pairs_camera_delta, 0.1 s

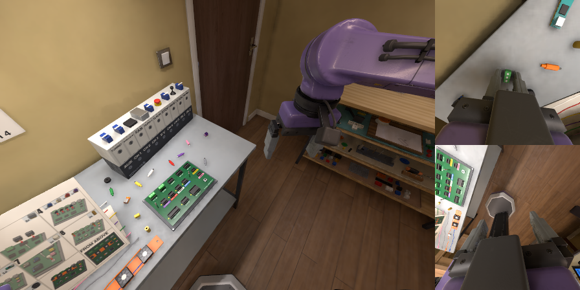R 171 14 399, 0 68 74, 100 -3 3, 94. L -756 309 614, 0 57 82, 100 -3 3, 29. Base. Camera 1544, 0 -68 -74

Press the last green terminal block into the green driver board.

R: position x=+0 y=+0 z=+0 | L: position x=+0 y=+0 z=+0 grip=-29 | base forward=+0 left=+0 turn_left=+0.0
